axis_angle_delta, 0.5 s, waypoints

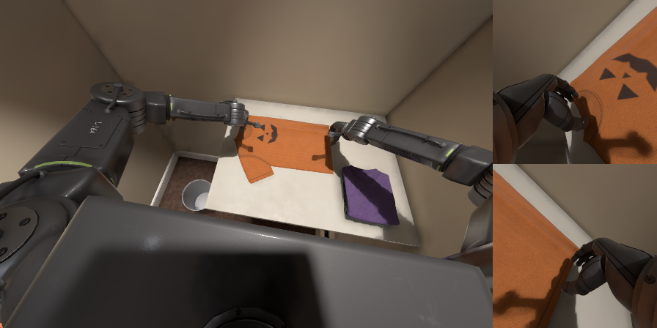R 590 -278 60, 0 0 -100, 100 0 0, 41, tips 13 12 105, 18 66 105, 3 66 105, -11 67 102, -23 69 92. L 586 102 61, 1 0 -100, -100 0 -1, 42, tips 12 -12 104, 17 -67 105, 3 -66 105, -11 -67 102, -24 -69 92. Base. Camera 117 10 639, 44 8 -89, 17 -99 0

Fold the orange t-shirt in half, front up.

right position: -5.9 0.1 -2.5; rotation: 0.44 0.86 0.25 0.4; gripper: 4.1; thumb: 0.0 0.0 0.0; index: 0.0 0.0 0.0; middle: 0.0 0.0 0.0; ring: 0.0 0.0 0.0; little: 0.0 0.0 0.0
left position: -6.1 -0.3 -2.6; rotation: -0.13 0.98 -0.17 0.5; gripper: 4.1; thumb: 0.0 0.0 0.0; index: 0.0 0.0 0.0; middle: 0.0 0.0 0.0; ring: 0.0 0.0 0.0; little: 0.0 0.0 0.0
